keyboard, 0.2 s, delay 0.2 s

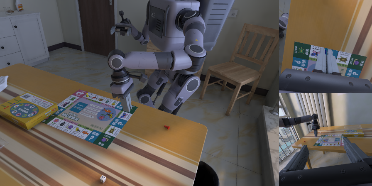R -111 272 1132, -11 7 -99, -99 -1 11, 94. L -32 440 580, 19 98 -3, -37 4 -93, 6. Camera 518, 2 53 84, 100 -4 0

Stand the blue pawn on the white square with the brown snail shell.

L> a29 f4 w32 i4 j10 x6
